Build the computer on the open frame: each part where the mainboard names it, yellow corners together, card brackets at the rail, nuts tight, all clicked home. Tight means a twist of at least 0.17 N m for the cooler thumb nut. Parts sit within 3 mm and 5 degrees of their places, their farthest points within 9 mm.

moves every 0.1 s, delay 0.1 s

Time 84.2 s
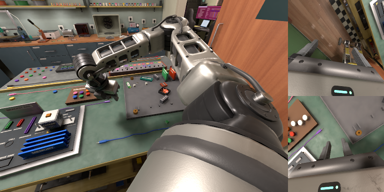C540 R464584346509592539597500478034e525518349 L375533198500600500557500582110e408510143 E445540

R552511518491513503500
R552511518491512503500
R552511518492512503500
R552510518492513504500
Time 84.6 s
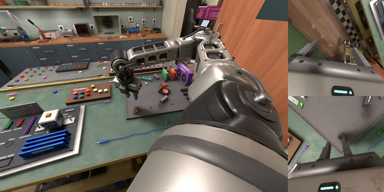C540 R487589353510597524592500460034e552526347 L375533198500600500557500582110e408510143 E445540

R552510518492513505500
R553510517492513505500
R552510517492512505500e537525468
R547509516493511505500
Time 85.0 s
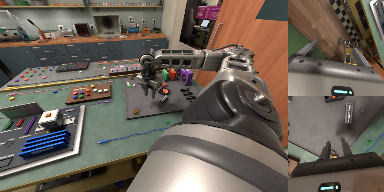C540 R509593361506599510582500443034e575536335 L375533198500600500557500582110e408510143 E445540

R540509513494510504500
R529508509496507502500
R517506506498504501500
R507503503
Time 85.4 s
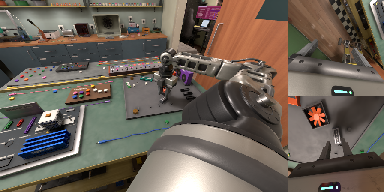C540 R526597367501600500574500432034e584543325 L375533198500600500557500582110e408510143 E445540

R502501501500501500500
hold
hold
R500509500500501500500
R500517500
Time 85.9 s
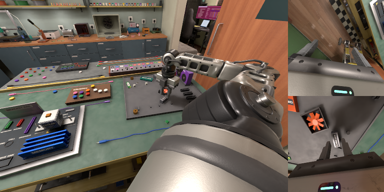C540 R528597368500600500572500431034e585543324 L375533198500600500557500582110e408510143 E445540

R500517500501501500500
R500511500
R500505500
R500502500
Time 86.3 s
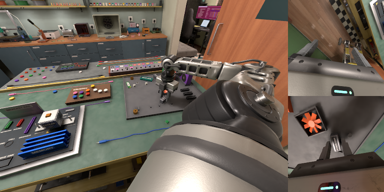C540 R528604368500600500571500430034e585543324 L375533198500600500557500582110e408510143 E445540

hold
hold
R500500500500500500466
hold
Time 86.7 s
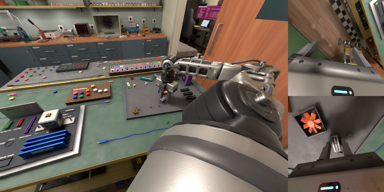C540 R528604368500600500571500430034e585543324 L375533198500600500557500582110e408510143 E445540

hold
hold
R500498500
R500489500
R499481500e499504500
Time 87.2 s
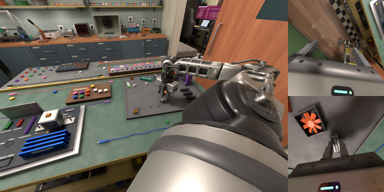C540 R528604368500600500571500430021e585543324 L375533198500600500557500582110e408510143 E445540

R495479499500501500500
R488481498
R476485495499502500500
R465488493499504500500
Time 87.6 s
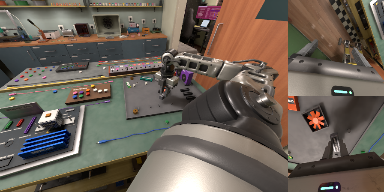C540 R526596367500600501571500429021e584543325 L375533198500600500557500582110e408510143 E445540

R455492491500505500500
R449494490500506500500
R446496489500506500500
R446496489500506501500
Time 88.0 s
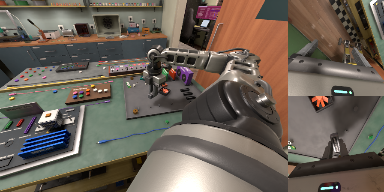C540 R508592364501600500565500424021e574536335 L375533198500600500557500582110e408510143 E445540

R446497489500506501500
R446497490500506501500e451479521
R446497490500505500500e449478517
R446498490500506500500
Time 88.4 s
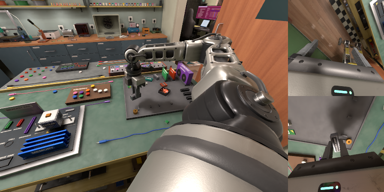C540 R485591359500600500559500419021e555527346 L375533198500600500557500582110e408510143 E445540

R446498489500506501500
R446498489500506501500
R446498489500506501500
R446499489500505501500
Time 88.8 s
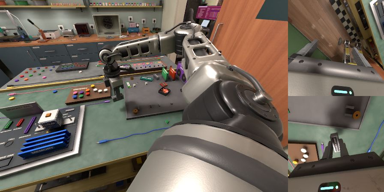C540 R461590354501600500551500414021e532521350 L375533198500600500557500582110e408510143 E445540

R446499490500505500500
R446499490500506500500
R447500489501506500500
R447500489501506501500
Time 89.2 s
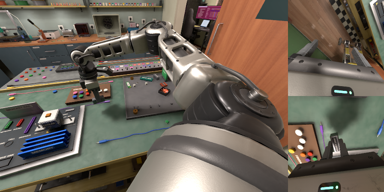C540 R438589349501600499544499410021e508520347 L375533198500600500557500582110e408510143 E445540

R446501490500505501500
R448502491500505501500
R455504492501505500500
R463506493501504500500
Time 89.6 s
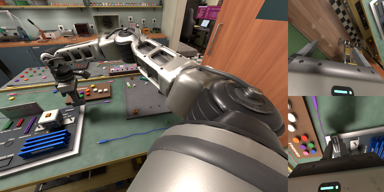C540 R415590344500600499536499407021e486523336 L375533198500600500557500582110e408510143 E445540

R476509496
R487511499500501501500
R495508501500501501500
hold
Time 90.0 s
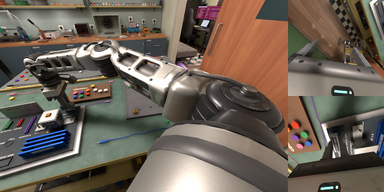C540 R404594342500600500532500405021e474529326 L375533198500600500557500582110e408510143 E445540

hold
hold
hold
R500503500
R500506500
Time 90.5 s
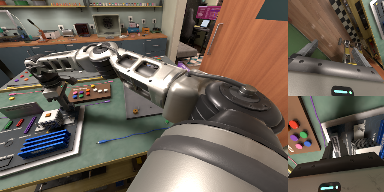C540 R404595342500600500532500405021e473530326 L375533198500600500557500582110e408510143 E445540

R500508500
R500507500
R501507500
R501507500
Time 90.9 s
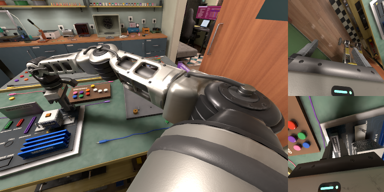C540 R404597342500600500532500405021e473531325 L375533198500600500557500582110e408510143 E445540

R500510501
R500512500
R501517500
R501521500
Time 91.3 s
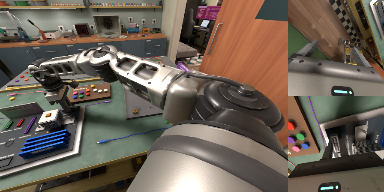C540 R403599342500600500532500405021e472532325 L375533198500600500557500582110e408510143 E445540

R501521500500500500500
hold
R501522500
hold
R501520500
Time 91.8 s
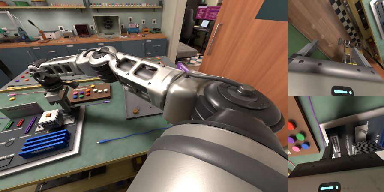C540 R403599343500600500532501405021e472532326 L375533198500600500557500582110e408510144 E445540

R500512501
R500503501
R500501501
R500500501500500500510
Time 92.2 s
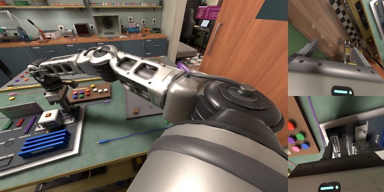C540 R404598342500600500532500405021e473532325 L375533198500600500557500582110e408510143 E445540

R500500501500500500507
R500500500
hold
R500498499
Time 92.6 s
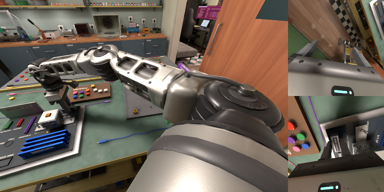C540 R404598342500600500532500405028e473532326 L375532198500600500557500582110e408510143 E445540

R500490500
R502481501
R508481505500499500500
R515487511
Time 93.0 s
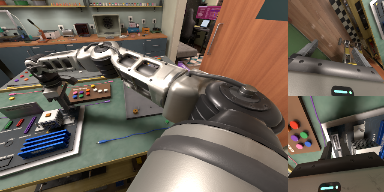C540 R404593342500600500532500405028e474529326 L375533198500600500557500582110e408510143 E445540

R526494519500498500500
R535497525500497500500e533489527
R542499529499497500500e538489527
R544500530499497500500
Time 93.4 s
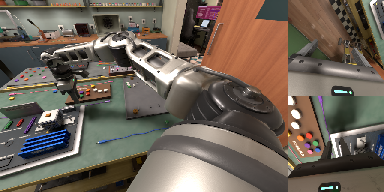C540 R416591351500600501535501406028e484525335 L375533198500600500557500582110e408510143 E445540

R545502531500496500500
R545503531500496499500
R544504531500497499500
R544504531500497500500
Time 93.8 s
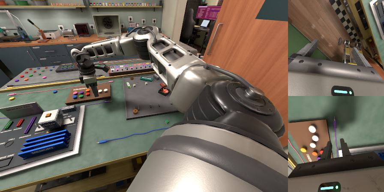C540 R436592365500600500540500408028e502523345 L375533198500600500557500582110e408510143 E445540

R545505531500496500500
R545505531500496500500
R545505531500496499500
R544505531500497499500
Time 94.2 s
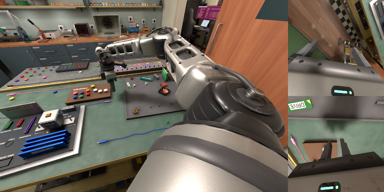C540 R455594378500600500545500411028e518524349 L375533198500600500557500582110e408510143 E445540

R544506531500497500500
R545506531500497500500
R545506531500497500500
R544506531500496500500
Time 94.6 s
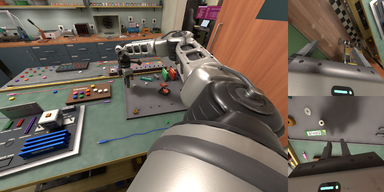C540 R474596392500600500549500413028e530526351 L375533198500600500557500582110e408510143 E445540

R544505531501496500500
R544505531501497500500
R541506528500497500500
R534506524500497499500
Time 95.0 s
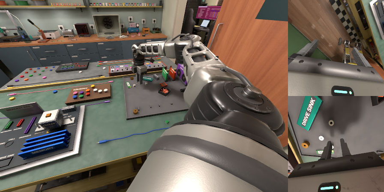C540 R493598405499600500554500416028e538529350 L375533198500600500557500582110e408510143 E445540

R524504517
R514503510501499500500
R507502504
R502501502500500500500
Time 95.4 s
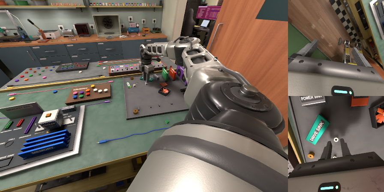C540 R502600411500600500556500417028e538531350 L375533198500600500557500582110e408510143 E445540

hold
hold
R499508499e497499500 Le500500500
R499516499
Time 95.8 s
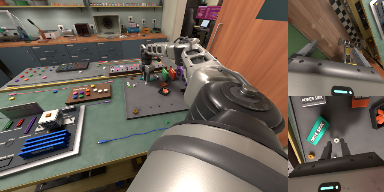C540 R502600412500600500556500417028e538531350 L375533198500600500557500582110e408510143 E445540

R499515500
R499510500
R499505499
hold
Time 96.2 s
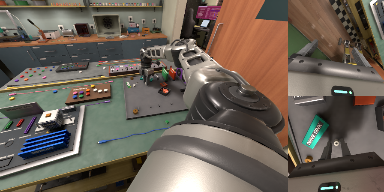C540 R502606411500600500556500417028e536533350 L375533198500600500557500582110e408510143 E445540

hold
hold
R500500500500500500472
hold
hold
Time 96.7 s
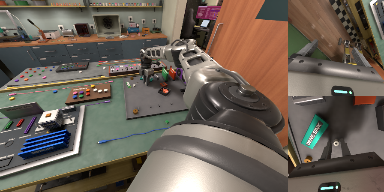C540 R502606411500600500556500417019e536533350 L375533198500600500557500582110e408510143 E445540

hold
R500498500
R500490500
R499481500
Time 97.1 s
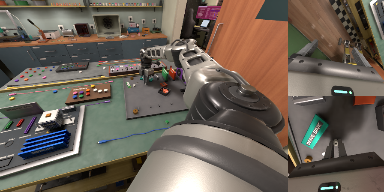C540 R502606411500600500556500417014e536533350 L375533198500600500557500582110e408510143 E445540

R495478496500499500500
R490480490500498500500
R481485481500496500500
R473488473500495500500
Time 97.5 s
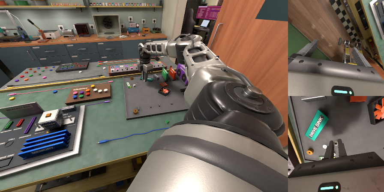C540 R499597408500600501558500418014e539529350 L375533198500600500557500582110e408510143 E445540

R465491466499494500500
R461493462499494500500
R459494460500493500500
R460494460500493500500e488491501
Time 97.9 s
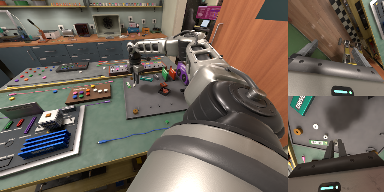C540 R483593393500600500565500424014e540527350 L375533198500600500557500582110e408510143 E445540

R460495460499493500500
R459496460499493500500
R459497460500493500500
R460497461500493500500
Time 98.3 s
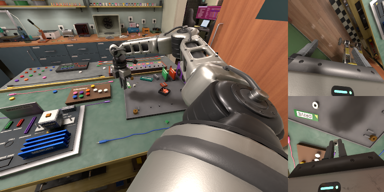C540 R466591376500600500572500431014e533524350 L375533198500600500557500582110e408510143 E445540

R460497461499494500500
R460497460499494500500
R459497460500493501500
R460497461500493501500e464493493
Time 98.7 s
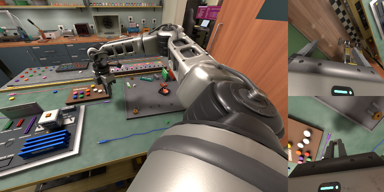C540 R449590359501600500579499438014e521522350 L375533198500600500557500582110e408510143 E445540

R460497461500493500500
R459497461500493500500
R459498460500493500500
R460498461500493501500
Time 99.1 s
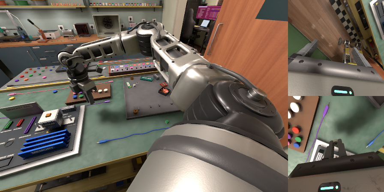C540 R432589342501600500585500447014e504520345 L375533198500600500557500582110e408510143 E445540

R464500464500494501500
R469500470500495500500
R479501479500496500500
R487502487
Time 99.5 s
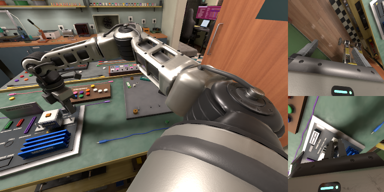C540 R417588327501600500589500454014e489520338 L375533198500600500557500582110e408510143 E445540

R494502494
hold
hold
hold
hold
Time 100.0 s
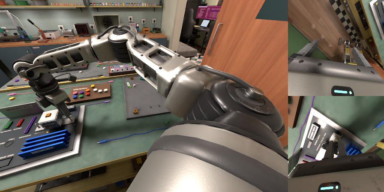C540 R415589325500600500589500455014e485521335 L375533198500600500557500582110e408510143 E445540

hold
R500501501
R500503501
R500505501
R500506500
R500506500
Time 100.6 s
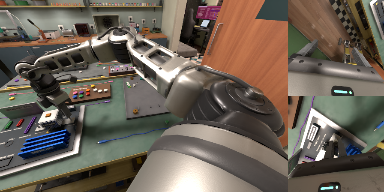C540 R415590325500600500589500455014e485522336 L375533198500600500557500582110e408510143 E445540

R500506500
R500506500
R500507500
R500507500
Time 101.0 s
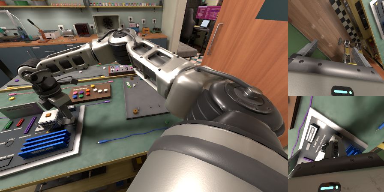C540 R415593325500600500589500455014e485523336 L375533198500600500557500582110e408510143 E445540

R500505500500499500500
R500505500
R500506500
R500508500
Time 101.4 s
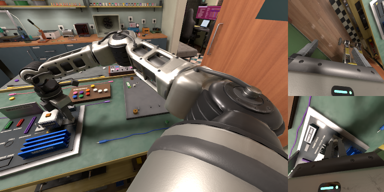C540 R415595325500600500590500456014e484524336 L375533198500600500557500582110e408510143 E445540

R500510500
R499501501
R500501500
hold
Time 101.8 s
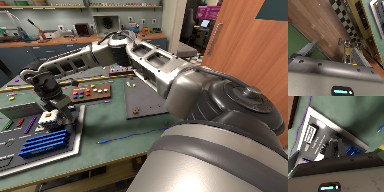C540 R415595325500600500590500456014e484524335 L375533198500600500557500582110e408510143 E445540

hold
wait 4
R501502500499501500500
R501504500
R501507500
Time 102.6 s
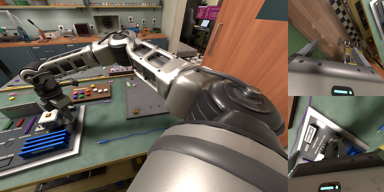C540 R415595325500600500590500456014e485524336 L375533198500600500557500582110e408510143 E445540

R501509500
R500512500
R500514500
R500501500500500500500
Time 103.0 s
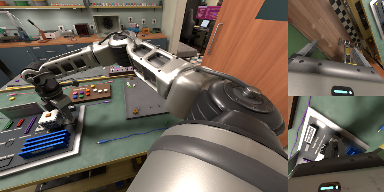C540 R414595325499600500589500455014e484525336 L375533198500600500557500582110e408510143 E445540

hold
hold
hold
hold
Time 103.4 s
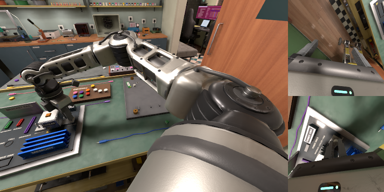C540 R415595325500600500589500455014e485524336 L375533198500600500557500582110e408510143 E445540

hold
R500500500500500499500
R500501499
hold
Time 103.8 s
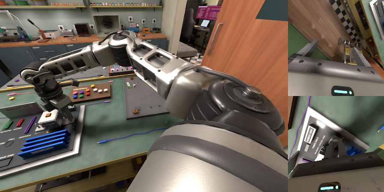C540 R415595325500600500589500455014e485524336 L375533198500600500557500582110e408510143 E445540

R501501500
R502501500
hold
R500500499
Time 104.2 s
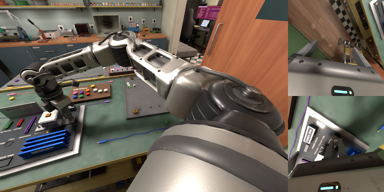C540 R415595325500600500589500455014e485525336 L375533198500600500557500582110e408510143 E445540

R500500501500499499500
R499501502
R500503501500500500500
R500505500
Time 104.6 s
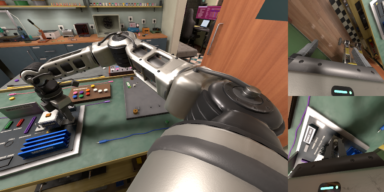C540 R415596325501600500590499456014e484525335 L375533198500600500557500582110e408510143 E445540

R500506500
R500506500
R500505500
R500503500
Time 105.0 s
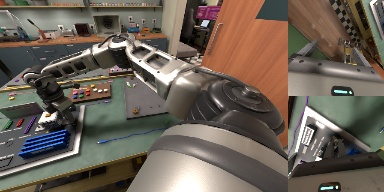C540 R415598325501600500590499456014e484526335 L375533198500600500557500582110e408510143 E445540

hold
hold
R500501500500500500510
R500501500500500500508
hold
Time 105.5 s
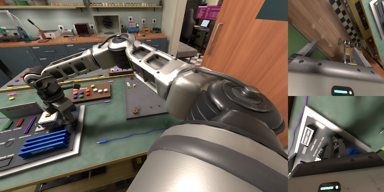C540 R415598325501600500590499456024e484526335 L375533198500600500557500582110e408510143 E445540

hold
R500495500
R501483500
R503473501
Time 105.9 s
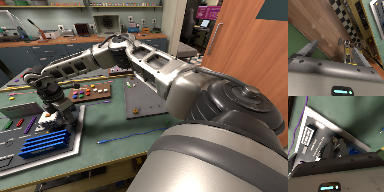C540 R415597325501600500590499456022e484526335 L375533198500600500557500582110e408510143 E445540

R511473502500499500500
R521480505500497500513
R534489509500496500500
R544496511500495500500
